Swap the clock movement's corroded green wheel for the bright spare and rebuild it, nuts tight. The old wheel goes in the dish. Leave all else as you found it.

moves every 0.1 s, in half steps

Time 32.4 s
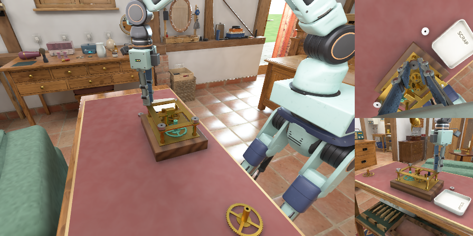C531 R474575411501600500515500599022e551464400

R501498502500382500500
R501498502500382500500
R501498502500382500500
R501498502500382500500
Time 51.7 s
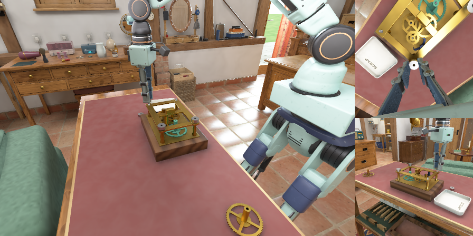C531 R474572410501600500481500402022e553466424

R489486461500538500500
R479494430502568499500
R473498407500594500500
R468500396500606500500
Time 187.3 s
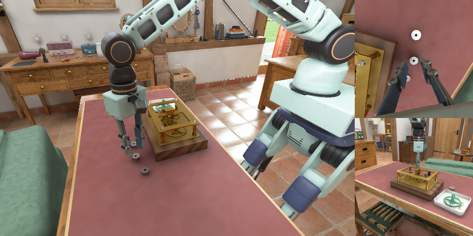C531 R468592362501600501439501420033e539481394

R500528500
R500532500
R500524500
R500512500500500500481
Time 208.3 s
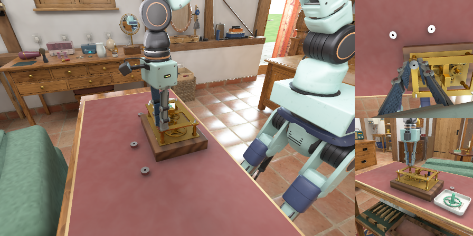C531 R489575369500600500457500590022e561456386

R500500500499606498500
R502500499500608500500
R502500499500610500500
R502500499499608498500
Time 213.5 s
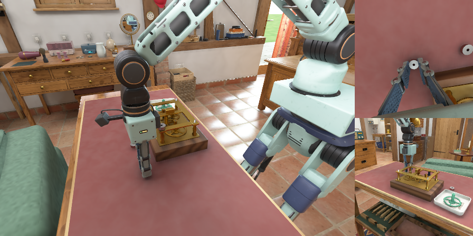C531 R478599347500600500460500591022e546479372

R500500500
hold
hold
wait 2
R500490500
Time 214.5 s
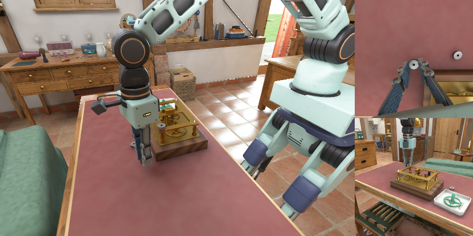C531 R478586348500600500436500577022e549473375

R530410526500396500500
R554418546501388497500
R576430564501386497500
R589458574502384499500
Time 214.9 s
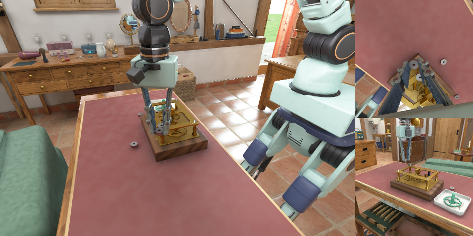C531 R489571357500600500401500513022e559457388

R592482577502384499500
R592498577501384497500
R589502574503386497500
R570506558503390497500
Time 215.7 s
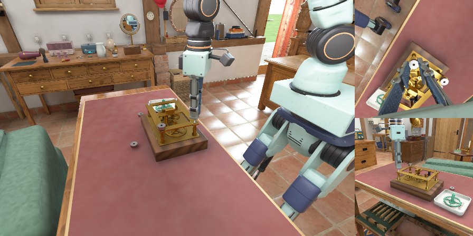C531 R516571379500600500467500406022e578444406

hold
hold
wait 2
R500504500
R500508500
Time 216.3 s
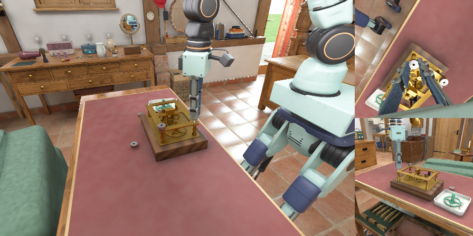C531 R516571379501600500467500406022e577445406

R500510500
R500510500
R500510500
R500510500
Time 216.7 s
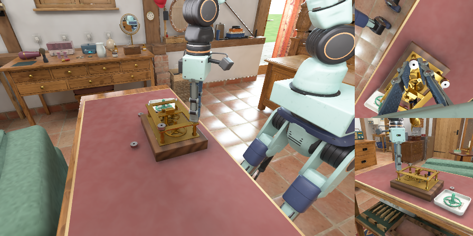C531 R516574379501600500467500406022e576445406

R500508500
R500500500
hold
hold
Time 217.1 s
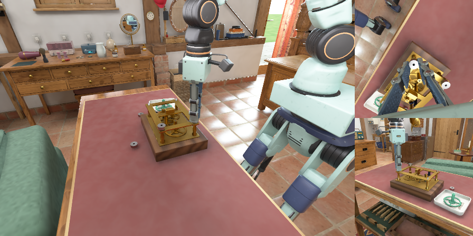C531 R516574379501600500467500406022e575446406

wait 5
R500502500
R500504500
hold
hold
R500504500500550500500
R500504500500600500500
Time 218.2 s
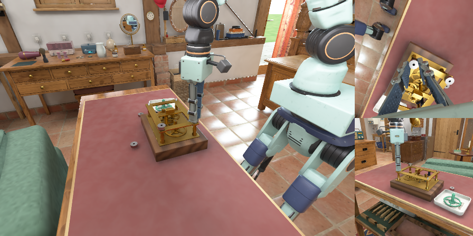C531 R516574379501600500445500417022e576445405

R500504500500618500500
R500504500500620500500
R500504500500620500500
R500504500500618500500
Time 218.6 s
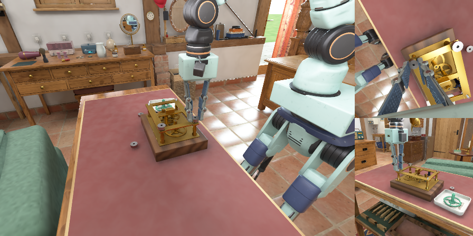C531 R516574379501600500400501491022e577445400

R500504500500620500500
R500504500500620500500
R500504500500618500500
R500504500500618500500
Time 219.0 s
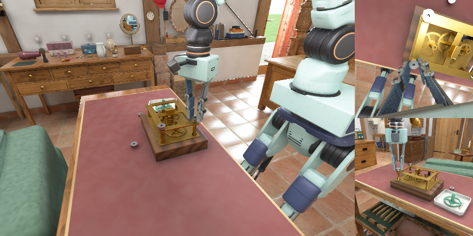C531 R516574379501600500430501571022e578444395

R500504500500620500500
R498504501500620500500
R498504501500620500500
R498504501500622500500
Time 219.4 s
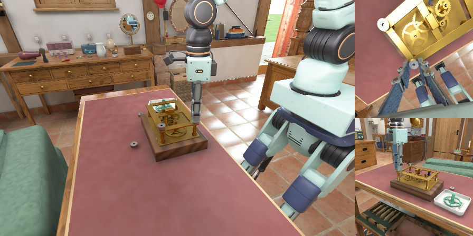C531 R516574379501600500512500599022e579444390

R498504501500620500500
R498504501500620500500
R498504501500620500500
R498504501500620500500
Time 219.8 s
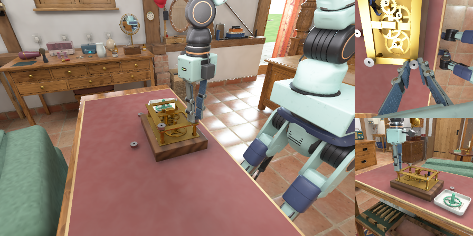C531 R516574379501600500585499552022e580445385

R498504501500618500500
R498504501500616500500
R498504501502598499500
R498504501502572499511
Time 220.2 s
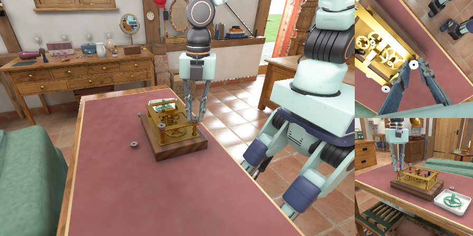C531 R515574379501600500598499478023e581445380

R498504501500540500500
R500502500500514500500
hold
R500500500500492500500
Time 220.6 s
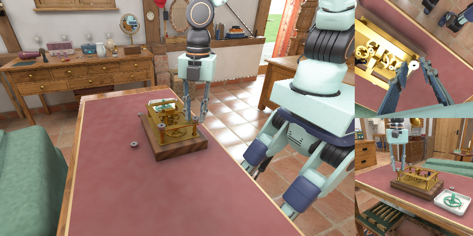C531 R515575379501600500595499468033e581446379

R500500500500452500500
R500498500500406500500
R500498500500384500500
R500498500500382500500
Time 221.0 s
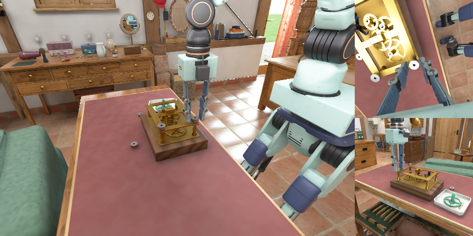C531 R515575379501600500597499525033e580445383

R500500500500382500500
R500500500500382500500
R500500500500382500500
R500500500500382500500
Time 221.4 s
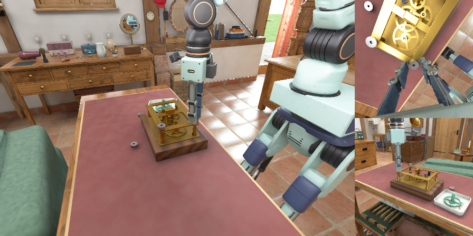C531 R515575379501600501542499591033e579445388

R500500500500380500500
R500500500500382500500
R500500500500384500500
R500500500500382500500
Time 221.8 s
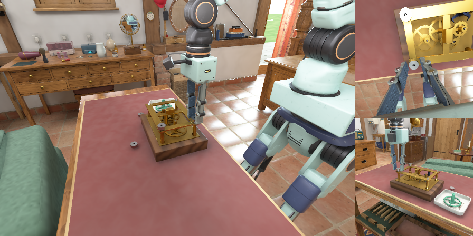C531 R515574379501600500446500584033e578444392

R500500500500382500500
R500502500500380500500
R502502499500382500500
R502500499500384500500
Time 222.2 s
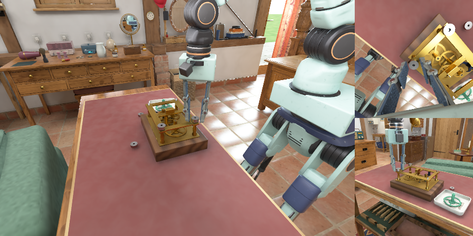C531 R516575379500600500400500510033e577444397

R500500500502384499500
R500500500502382499500
R500500500500382500500
R500500500500388500500
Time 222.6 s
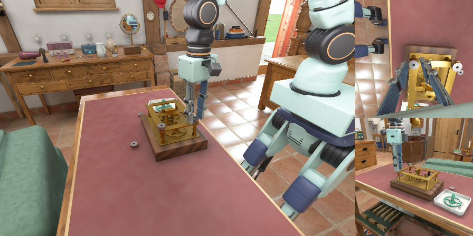C531 R516575379500600500422501437033e576445402

R500500500500408500500
R500500500500434500481
R501500502500462500500
R500500500500490500500
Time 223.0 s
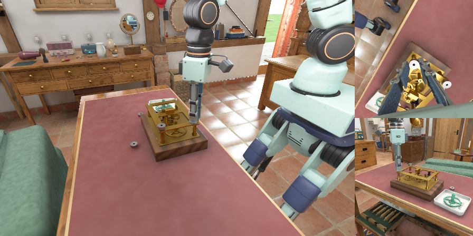C531 R516575379500600500465500406023e576446406

R499500498500544500500
R500500500500594500500
R500500500500616500500
R500500500500618500500
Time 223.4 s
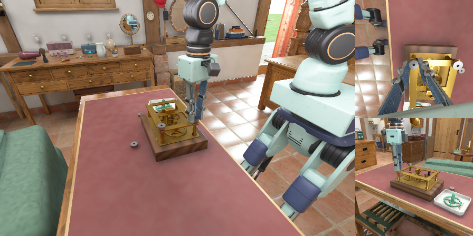C531 R516575379501600500414501449023e576445402

R500500500498618501500
R500500500498618501500
R499500498500618500500
R499500498500618500500
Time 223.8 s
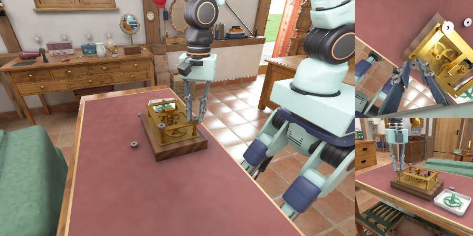C531 R516575379501600500407501536023e577444397

R499500498500618500500
R499500498500618500500
R498500501500618500500
R498500501498616501500
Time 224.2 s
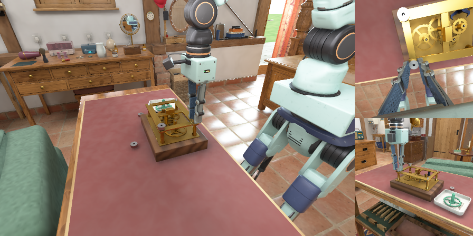C531 R516575379501600500469500595023e578444392

R498500501500616500500
R500500500500618500500
R500500500500618500500
R500500500500618500500
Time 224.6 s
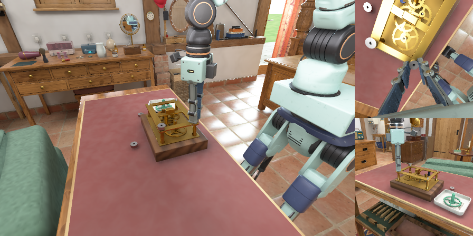C531 R515575379501600500544500590022e579445387

R500500500500620500500
R500500500500618500500
R500500500500616500500
R500500500500614500500
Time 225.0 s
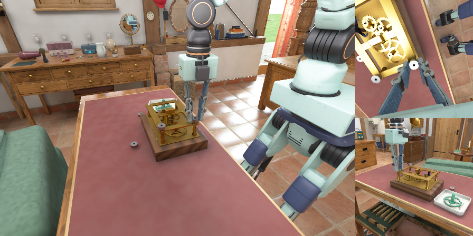C531 R516575379501600500598500521022e580445382

R500500500500596500500
R500500500500572500511
R500500500500540500500
hold
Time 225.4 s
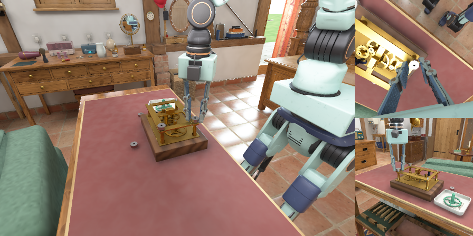C531 R515575379500600500594500466033e581446379

hold
R500500500
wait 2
R499500498500450500500
R501500497502400499500
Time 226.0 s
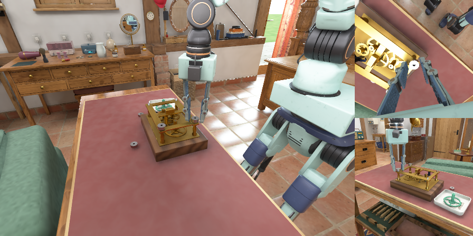C531 R515575379500600500598500481033e581445380

R500498500502384499500
R500500500500384500500
R500500500500382500500
R500500500500382500500
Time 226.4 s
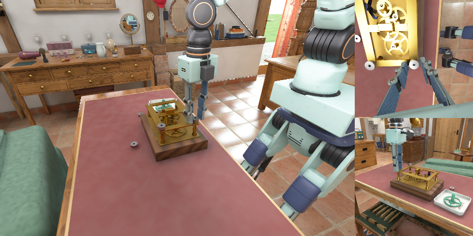C531 R516575379501600501577499564033e580445385

R500500500500382500500
R500500500500382500500
R500500500500382500500
R500500500499382498500
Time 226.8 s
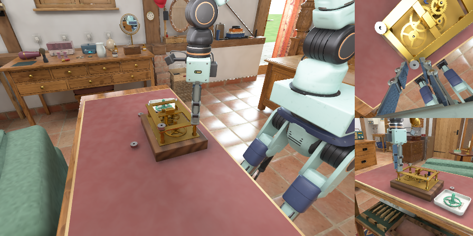C531 R516575379500600500498500600033e579444390

R501500502502382499500
R500500500502382499500
R500500500500382500500
R500502500500382500500
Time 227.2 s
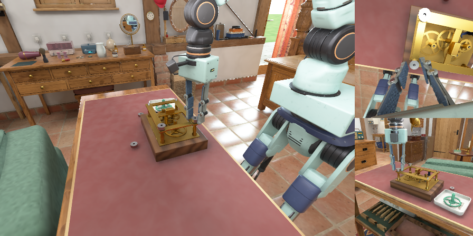C531 R516575379501600501421500561033e578444395

R500502500500382500500
R500500500499384498500
R500500500502382499500
R500500500500382500500
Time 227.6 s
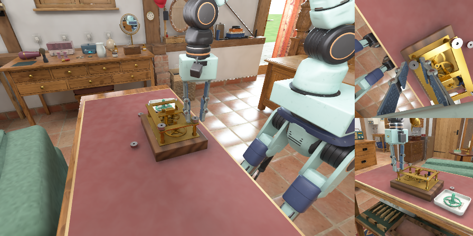C531 R516575379501600501403501477033e577445399

R500500500500382500500
R498500501500388500500
R500502500502408499500
R502500499500434500481
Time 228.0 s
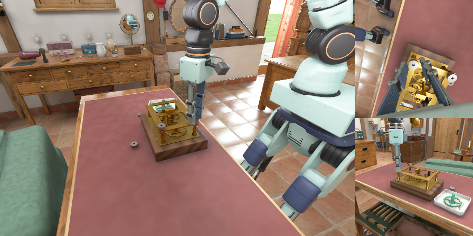C531 R516575379500600500444501417033e575446404

R500500500500464500500
R500500500500492500500
R500500500500544500500
R499500498500592500500
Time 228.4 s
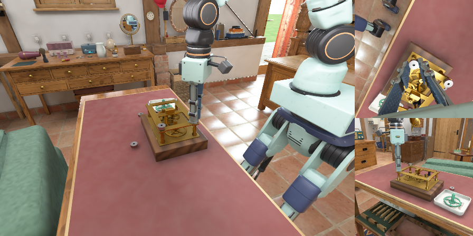C531 R516575379501600501452501412023e575446405

R499500498500614500500
R499500498498618501500
R499500498498618501500
R499500498500620500500
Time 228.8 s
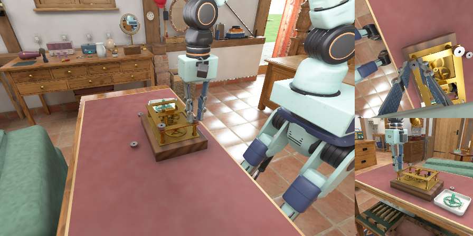C531 R516575379501600500405501469022e576445399

R499500498501618502500
R499498498501618502500
R499498498498618501500
R499498498499618503500
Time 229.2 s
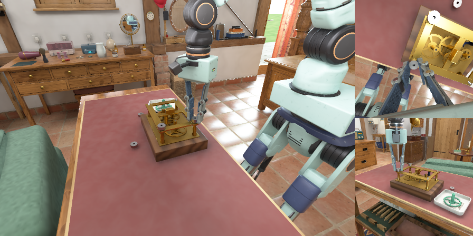C531 R516575379501600500424501564022e578445394

R499498498501616502500
R499498498500616500500
R499498498500618500500
R499498498500620500500
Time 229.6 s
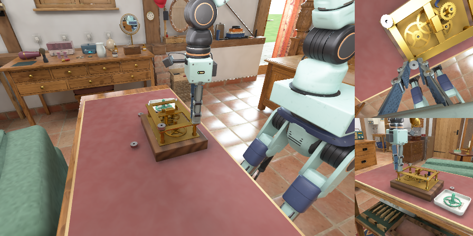C531 R516575379501600501491499600022e579445389

R499498498501618502500
R500498500501618502500
R500498500498618501500
R500498500498618501500
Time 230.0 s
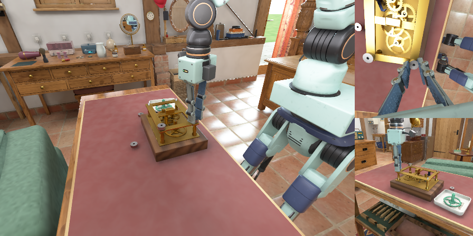C531 R516575379501600500579499561022e580445384

R500498500500618500500
R500498500500614500500
R500498500500596500500
R500498500500570500511
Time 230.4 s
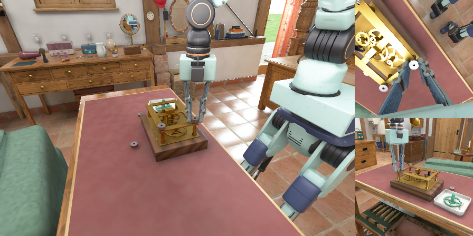C531 R515575379501600500600499491022e580446379

R500498500500538500500
R500498500502514499500
hold
R500502500500492500500
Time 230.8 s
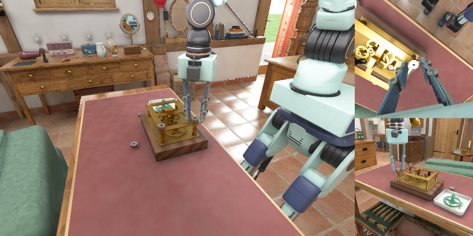C531 R515575379501600501594499466033e581446378

R500500500500450500500
R500500500500404500500
R500500500500384500500
R501500502500382500500
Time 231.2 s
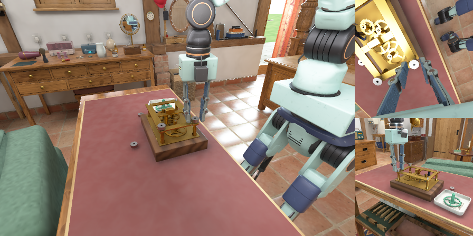C531 R515575379501600501597499525033e580445382

R501500502500382500500
R500500500500382500500
R500500500500382500500
R500500500500382500500
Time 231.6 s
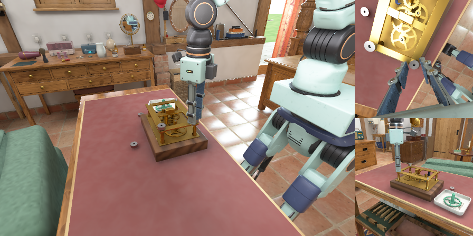C531 R516575379500600501541499591033e579444387

R500500500500382500500
R500500500499382498500
R500500500501382497500
R500502500500384500500
